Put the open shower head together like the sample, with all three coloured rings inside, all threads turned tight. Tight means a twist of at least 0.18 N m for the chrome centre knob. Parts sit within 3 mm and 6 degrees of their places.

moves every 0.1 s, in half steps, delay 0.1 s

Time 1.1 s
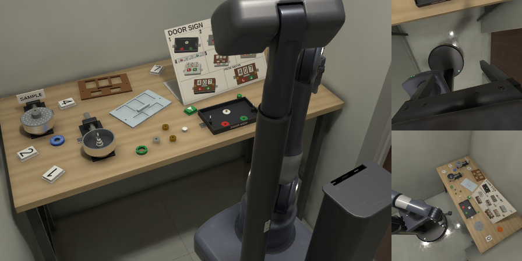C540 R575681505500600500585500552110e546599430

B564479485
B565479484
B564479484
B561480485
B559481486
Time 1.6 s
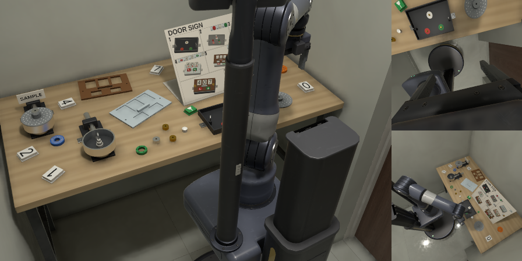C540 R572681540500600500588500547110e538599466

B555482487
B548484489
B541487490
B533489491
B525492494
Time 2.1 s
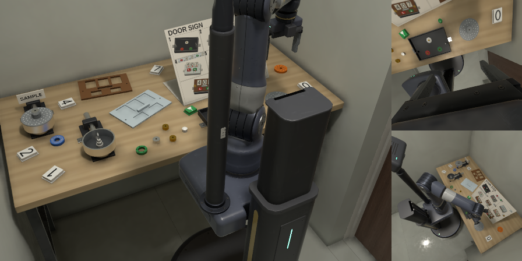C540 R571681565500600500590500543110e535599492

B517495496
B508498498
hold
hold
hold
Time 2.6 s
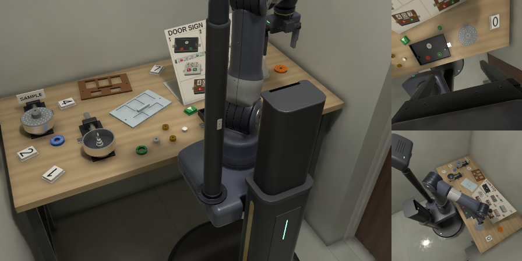C540 R571681569500600500590500543110e534599497

hold
R472506515500496500460
R443512531500494500460
R419518541500490500460
R407522541500486500460
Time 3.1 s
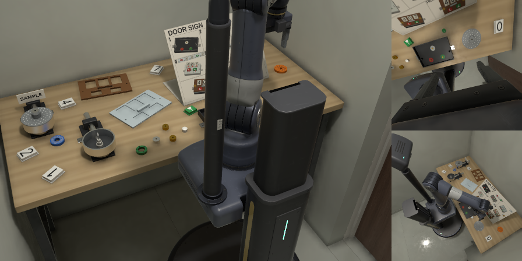C540 R561684575500600500588500547087e534599499

R399524538500486500464
R397526534500484503500
R397528527500484503500
R394530520502482501500
R392530514502480501500
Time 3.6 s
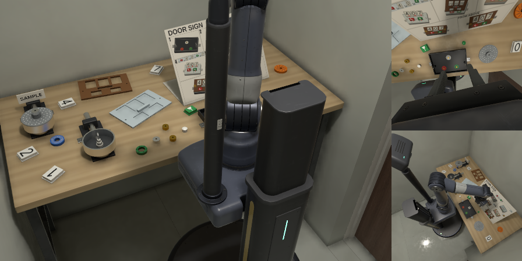C540 R532691583500600500580500560051e534600505

R393532505499480502500
R392532496499480502500
R395534489502480501500
R397536478502480501500
R401536471500480503500
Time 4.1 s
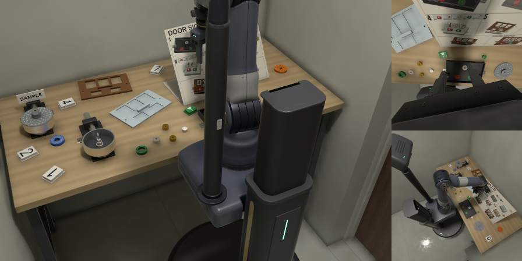C540 R503700581501600500568499574051e528601512

R403536460500480503500
R407538451499478502500
R413538443499478502500
R418538436499480502500
R424538428500480503500
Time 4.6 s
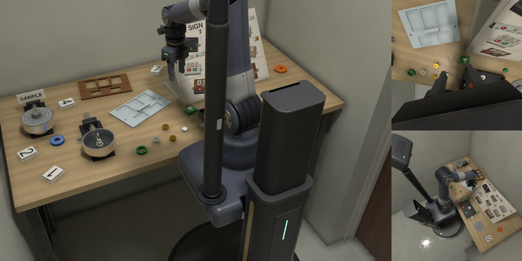C540 R478711567501600500552500586051e520602514

R430538423500480503500
R436540417500480500500
R441540414500480500500
R449540410499482502500
R454540406499482502500
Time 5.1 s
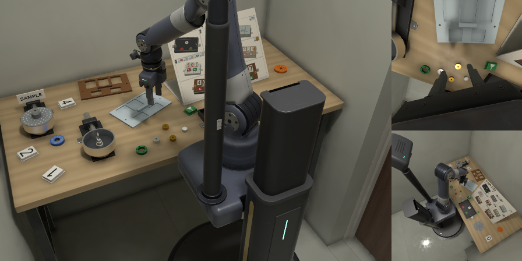C540 R461721544501600501535499594051e511603511

R460540405499484502500
R465542404499486502500
R471544406499486502500
R480548412499488502500
R488546435497492500500
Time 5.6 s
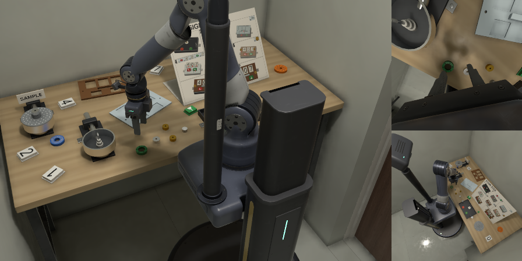C540 R452734519500600501522499597051e500606506

R494538461
R497522483
R501506496
hold
hold
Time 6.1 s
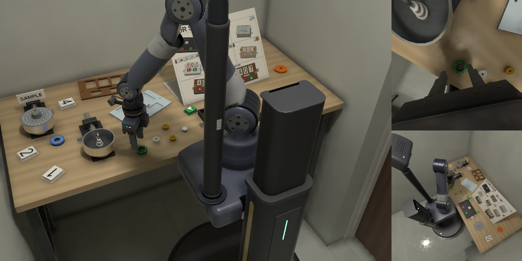C540 R451739514500600500521500598051e495608505

hold
hold
R504498501
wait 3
R511520505
R517540510
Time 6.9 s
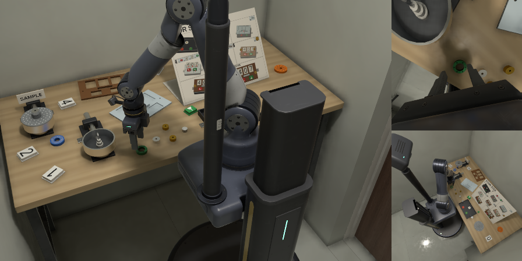C540 R451739514500600500521500598051e494609505

R514546508502500501500
R506542502
R503524500
R500506500
hold
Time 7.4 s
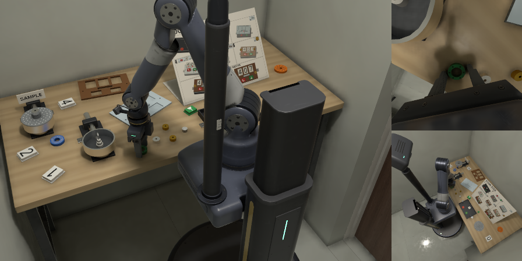C540 R454749515500600500521500598051e487613507

hold
R502498501500500500460
R502498501500500500460
R502500501500500500460
R503500500500500500460
R503500500500500500490
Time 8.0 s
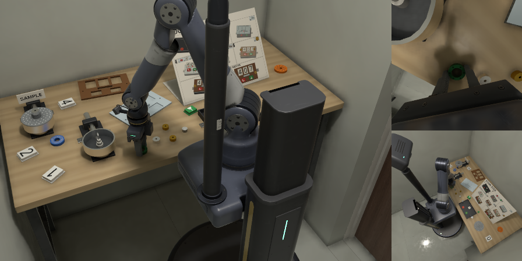C540 R454749515500600500521500598038e487613507

R503500500500500500490
R502500501500500500490
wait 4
R500474500
R497444500500498500500
R486424500500494500500
R470418498500492500500
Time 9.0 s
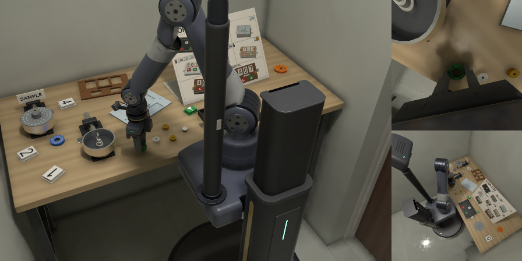C540 R453741515500600500520500598038e496608505

R448424497500490500500
R432434498500488500500
R421452497498488499500
R414464497500490500500
R411478498500492500500
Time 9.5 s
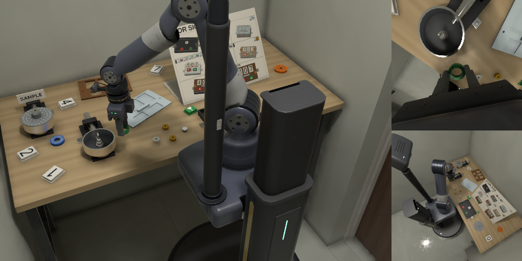C540 R435724514501600500510500600038e495608503

R418490498499492502500
R440508499
R464518499
R484512498
R497504500
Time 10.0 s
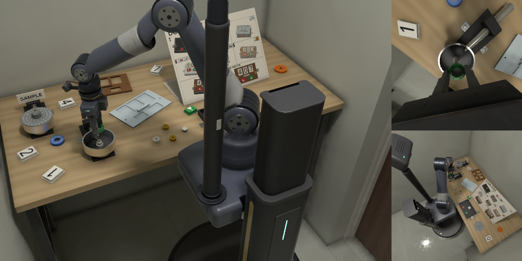C540 R418724514500600500505500600038e484614504

hold
hold
R502518501
R503538502
R503548502
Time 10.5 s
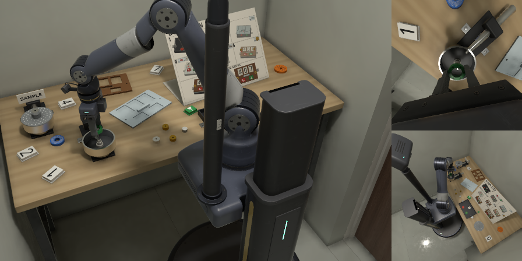C540 R418727514500600500505500600038e482616504

R503550502
R502546501
R500536500
R503528500
R503520500
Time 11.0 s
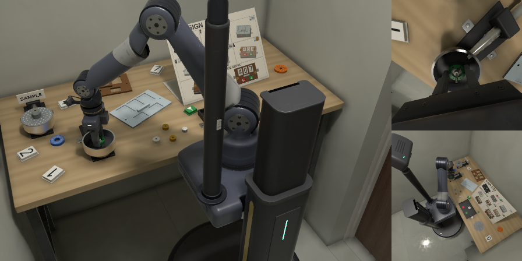C540 R418739514500600500505500600038e476620505

R502512501
hold
hold
R503500500500498500523
hold
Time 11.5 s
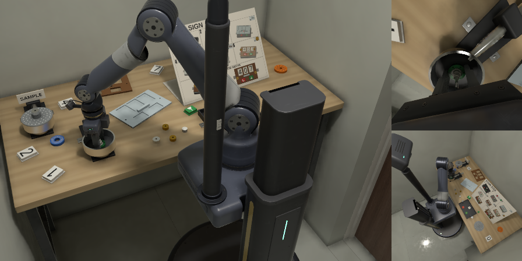C540 R418742514500600500505500600038e475621506

R503500500500500500500
hold
hold
R500498500
hold
hold
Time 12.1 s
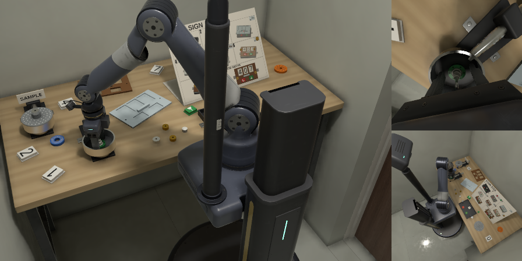C540 R418742514500600500505500600061e475621506

hold
R503470500
R502440501
R499418502
R489414505500502500500
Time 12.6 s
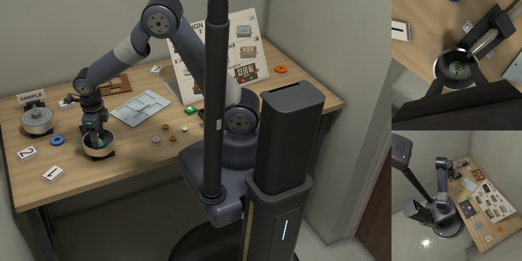C540 R418731514500600500505500600061e481617505

R458440514500506500500
R425480523500508500500
R409512528500508500500
R410530529500510500500
R416540528500510500500
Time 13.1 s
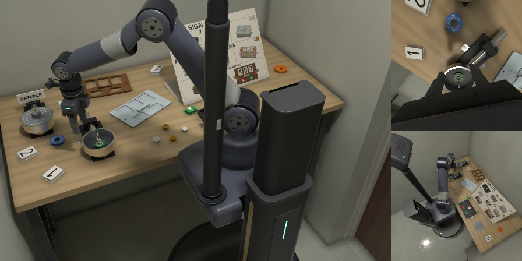C540 R398726520500600500512500599061e471625508

R417544527500510500500
R423548526500508503500
R430550522500506503500
R452546515
R474536509
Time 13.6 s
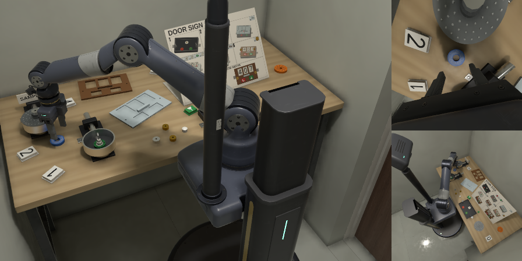C540 R379740526501600500519500598061e455647512

R489520505
R497504500
R501498498500502500500
hold
hold
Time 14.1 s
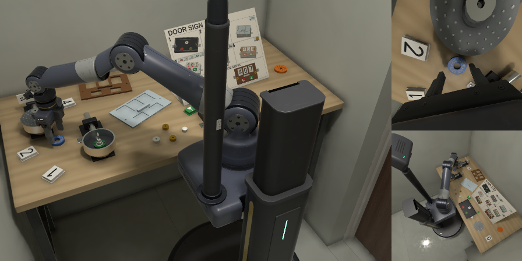C540 R377742527500600500519500598061e453650512

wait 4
R503496500
hold
hold
hold
R499510502
R498522503
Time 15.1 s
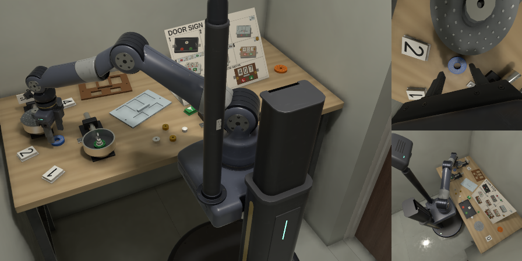C540 R377742527500600500519500598061e453651512

R499530504
R502532501
R503520500
R503506500
hold
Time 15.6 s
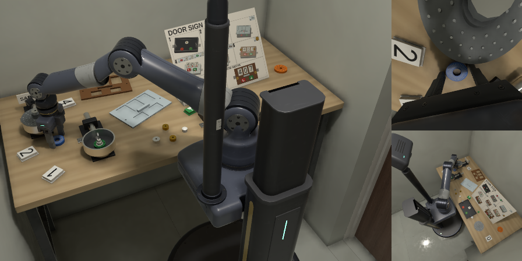C540 R377749527500600500519500598061e452654513

hold
R503498500500500500460
R503498500500500500460
R501498498500500500460
R501498498502500501460
R503498500502500501490
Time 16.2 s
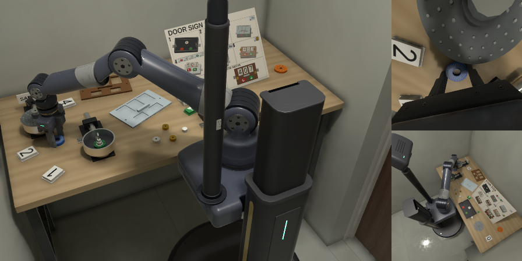C540 R377749527500600500519500598048e452654513

R503498500500500500490
R502498501500500500490
hold
hold
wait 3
R510470497499498502500
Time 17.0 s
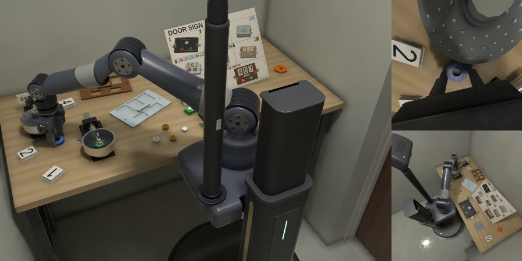C540 R377749528500600501519499598048e452654513

R519442494
R539424486500496500500
R561424480501492498500
R575424475500490500500
R580434474498490499500
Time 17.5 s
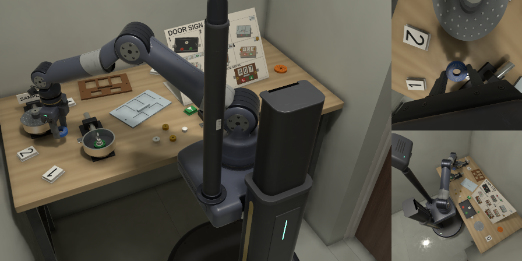C540 R387733524499600501515500599048e464634510

R586444473500492497500
R591454472501492498500
R594472471500492500500
R591488472498492499500
R567508479
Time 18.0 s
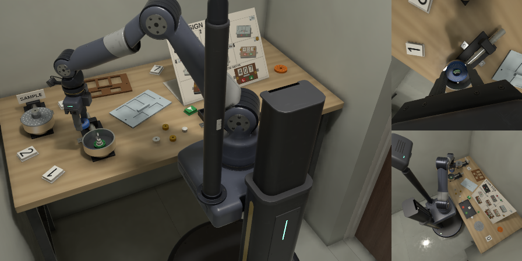C540 R410721517499600500507500600048e483615505

R542520486
R522518493
hold
hold
hold
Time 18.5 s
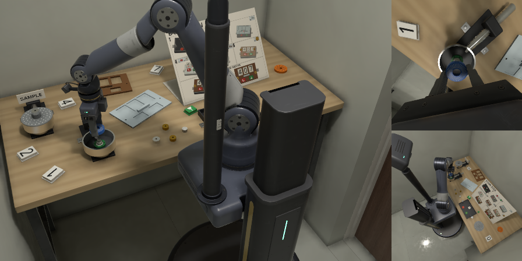C540 R418724514500600500505500600048e485614504

hold
hold
R500500503
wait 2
R501498498
hold
R503502500
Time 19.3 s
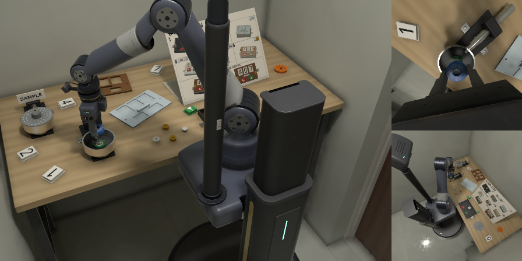C540 R418725514500600500505500600048e485614504

R502516501
R502532501
R503542500
R503544500
R503536500
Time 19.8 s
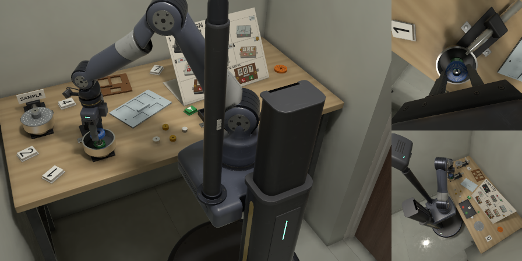C540 R418732514500600500505500600048e480617505

R502528501
R500522500
R502518501
hold
R503502500
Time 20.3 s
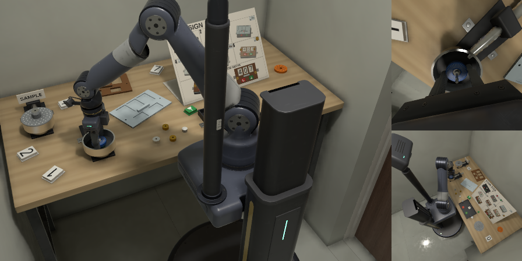C540 R418739514500600500505500600048e477620505

hold
hold
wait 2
R502498501500500500521
hold
hold
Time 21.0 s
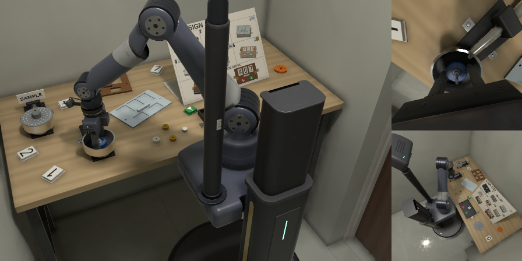C540 R418739514500600500505500600060e477620505

hold
hold
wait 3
R501468498
R504436501
R520418514502502501500
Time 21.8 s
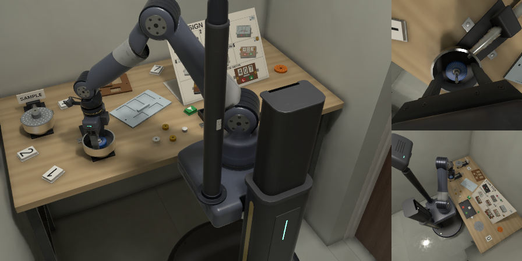C540 R418735514500600500505500600069e481617505

R539414528500506500500
R559428542500510500500
R574446555500512500500
R581458563500512500500
R587462564500514500500
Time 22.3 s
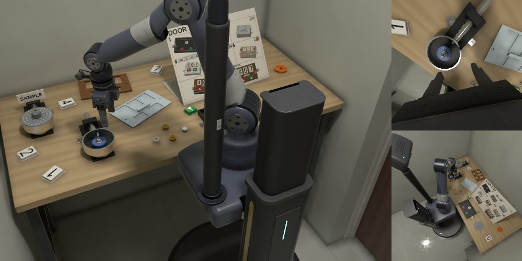C540 R432716525500600500513500599069e500606507

R587466564500516500500
R585468563501516498500
R586472566501516498500
R590474567501516498500
R590478567501518498500
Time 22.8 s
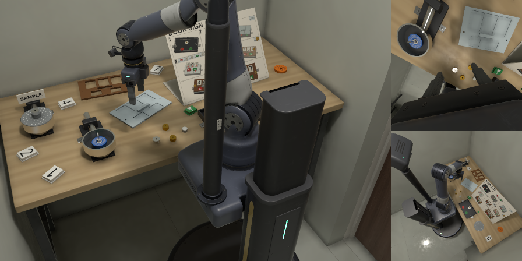C540 R455707542499600500528500596069e518601507

R589480568500518500500
R587482567500518500500
R589484568501520498500
R589486568501520498500
R589488568501520498500
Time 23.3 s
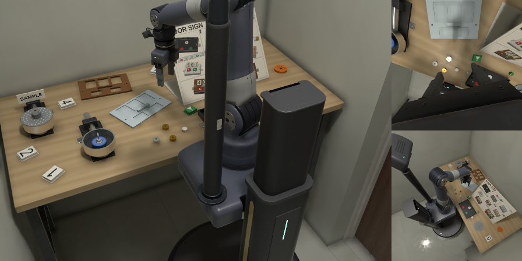C540 R479702560499600500544500590069e527600505

R590490570501520498500
R589494568501520498500
R589496568501520498500
R590496570501520498500
R590498570500520497500
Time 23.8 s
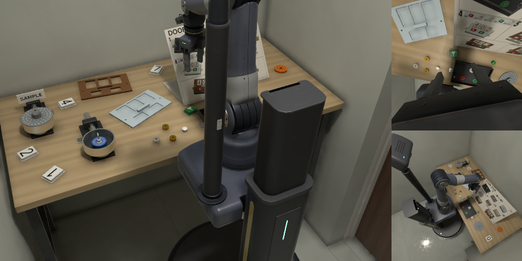C540 R503700578499600500560500580069e529600510

R590502570500520497500
R589504571501522498500
R589506568501520498500
R589510568501520498500
R587512567500520500500
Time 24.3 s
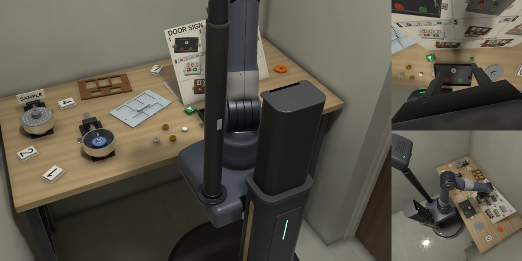C540 R527701597500600500574500567069e533604524

R589514568500520500500
R589516568501520498500
R586518566501520498500
R587522564501518498500
R587526564501518498500
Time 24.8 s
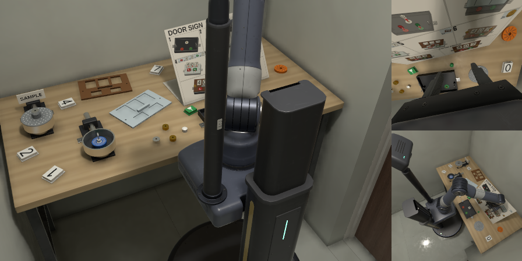C540 R551705615500600499586501551069e541612542

R585530563503518500500
R582534564503518500500
R581538563501516498500
R580544560500516500500
R577550557500516500500
